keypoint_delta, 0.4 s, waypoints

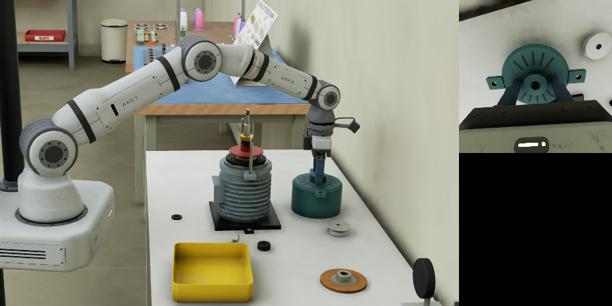R 258 715 1926, 0 100 0, -2 0 -100, 59. Base. Camera 1531, 1 32 95, 100 -3 0

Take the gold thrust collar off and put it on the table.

R487422492480499490483499512 B500500500
